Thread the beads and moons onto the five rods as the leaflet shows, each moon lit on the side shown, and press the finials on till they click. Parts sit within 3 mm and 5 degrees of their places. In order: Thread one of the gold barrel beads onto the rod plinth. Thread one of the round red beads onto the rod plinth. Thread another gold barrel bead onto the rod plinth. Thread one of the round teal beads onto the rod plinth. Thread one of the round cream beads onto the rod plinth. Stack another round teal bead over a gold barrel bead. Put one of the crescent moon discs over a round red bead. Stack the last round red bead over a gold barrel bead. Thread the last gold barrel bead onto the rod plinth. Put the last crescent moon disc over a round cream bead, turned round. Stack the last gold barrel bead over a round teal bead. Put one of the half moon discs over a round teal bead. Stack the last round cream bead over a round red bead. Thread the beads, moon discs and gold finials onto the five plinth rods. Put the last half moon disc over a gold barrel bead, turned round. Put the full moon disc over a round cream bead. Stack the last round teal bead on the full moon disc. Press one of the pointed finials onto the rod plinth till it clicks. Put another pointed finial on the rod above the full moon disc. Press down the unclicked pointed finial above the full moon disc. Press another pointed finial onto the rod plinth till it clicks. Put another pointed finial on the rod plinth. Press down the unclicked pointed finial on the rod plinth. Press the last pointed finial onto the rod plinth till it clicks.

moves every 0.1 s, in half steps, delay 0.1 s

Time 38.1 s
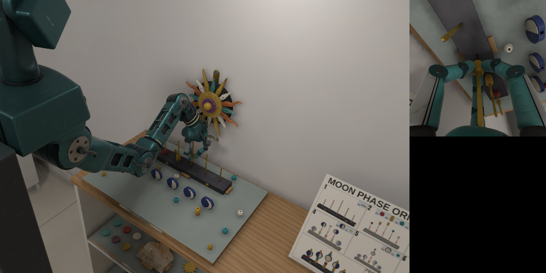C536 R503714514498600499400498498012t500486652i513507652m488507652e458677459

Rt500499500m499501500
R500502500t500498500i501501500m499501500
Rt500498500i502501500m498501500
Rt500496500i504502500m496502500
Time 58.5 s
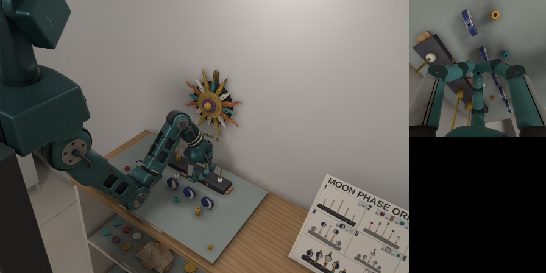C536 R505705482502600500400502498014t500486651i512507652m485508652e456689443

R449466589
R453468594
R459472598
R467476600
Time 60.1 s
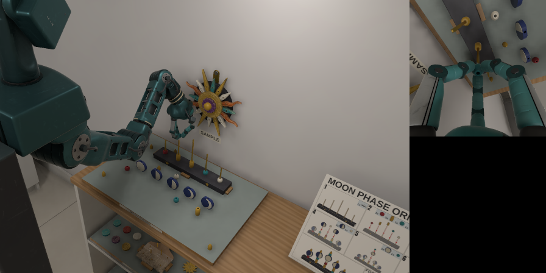C536 R489695523500600500400500498014t500486651i513507652m486508652e452669468

R502510498
R502510500
R500512500
R500512500
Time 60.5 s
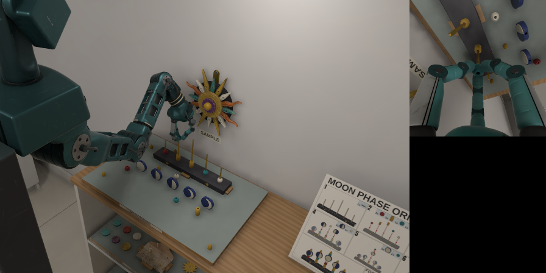C536 R489698523500600500400500499014t500486651i513507652m486508652e452670468

R500512500
R500508500
hold
hold
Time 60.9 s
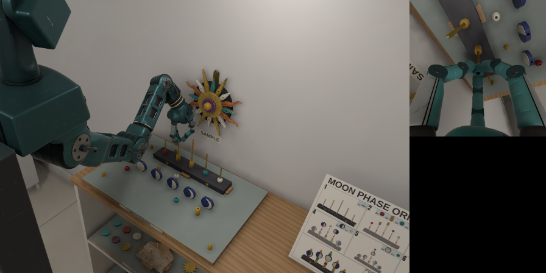C536 R489699523500600500400500498014t500486651i513507652m486508652e451671467

R500514500
R500530500
R500548500
R500556500
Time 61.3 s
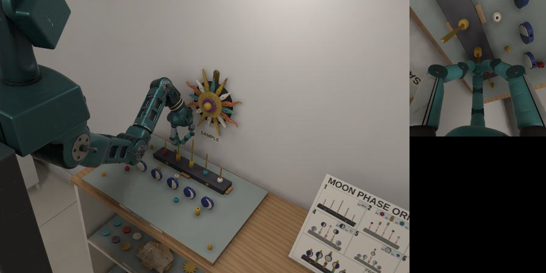C536 R489705523500600499400500498014t500486651i513507652m486508652e451673466

R500554500
R500544500t500507496i489494494m512493493
R500530500t500503499i496498498m504498498
R500516500t500499500i501500500m499500500
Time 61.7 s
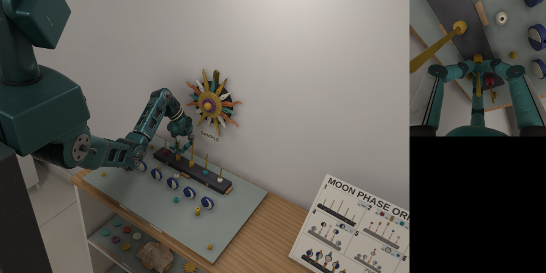C536 R489714523500600499400500498014t500485651i513507652m485508652e450675464

R500506500t500499500i501501500
Rt500498500i501501500m499501500
Rt500498500i502501500m498501500
Rt500495500i505503500m496503500
Rt500495500i505503500m495503500
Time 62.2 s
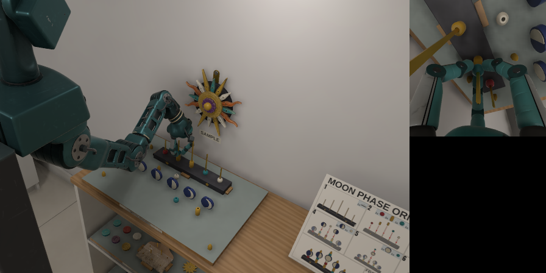C536 R489715523500600500400500499019t500483652i515509652m483510652e450676463

Rt500496500m497501500
R500494500t500497500i503502500
R498476498t500496500i504502500m498501500
R496456496
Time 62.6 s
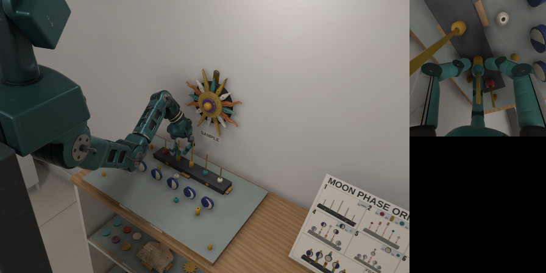C536 R489715523500600500400500498030t500477652i520512652m479512652e450676463

R489444485
R481440473498500498500
R482450461496502498500
R486466453496502498500
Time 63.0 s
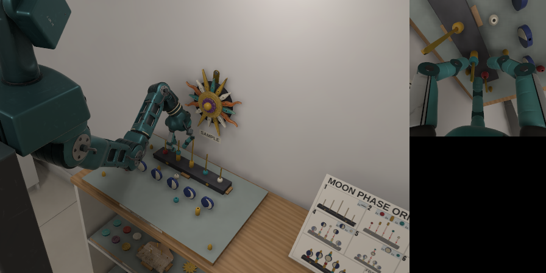C536 R487703519502600500400502499035t500474652i523513652m478513652e449676463

R499486448496502500500
R513500443496502502500
R527514437496504502500
R536526432496504504500
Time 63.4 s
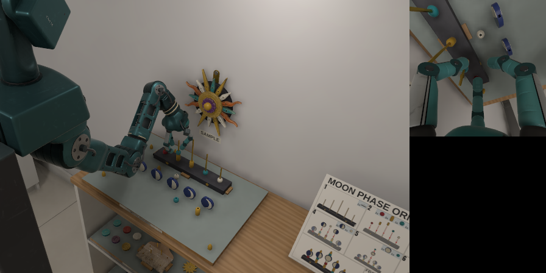C536 R487700509502600498400502500035t500474652i523513652m478513652e449680459

R544538426496504506500
R552542421496506506500
R552546419496506506500
R548548420496506504500
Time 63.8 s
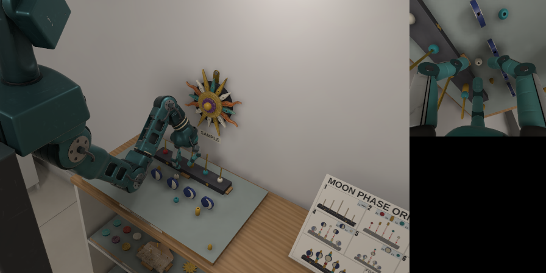C536 R497708491498600495400498504035t500474652i523513652m478513652e454688446

R535544438496504504500
R520538459
R509522480498502500500
R502508496
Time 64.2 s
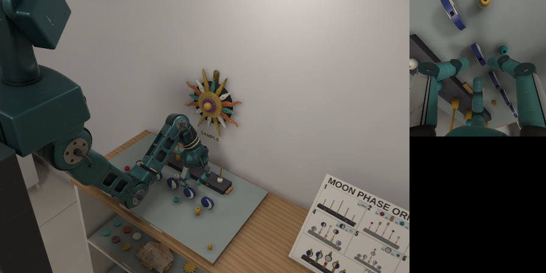C536 R504717479495600493400495507035t500474652i523513652m478513652e455692439

hold
hold
R500510500
R500520500t500502500i498499500m502499500
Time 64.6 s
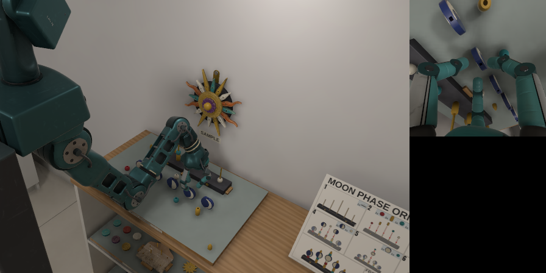C536 R504718479495600493400496507035t500474652i523513652m478513652e455692439

R500528500t500501500i498499499m502499499
R500530500502500500500t500504499i493496498m507496498
R500524500t500503501i497498501m503498501
R500514500t500508501i494496501m506496501
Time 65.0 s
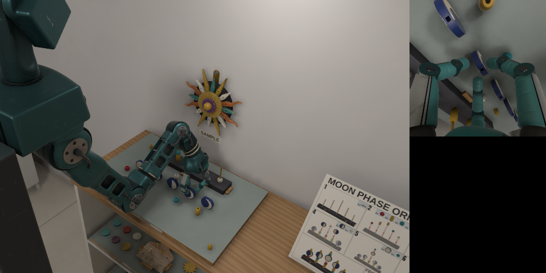C536 R504723479495600493400496507030t500476652i520512651m480511651e454693437

R500506500t500501500i500500501m500500501
Rt500505498i493496497m507496497
Rt500504500i497498500m503498500
R500500500t500502500i498499499m502499499
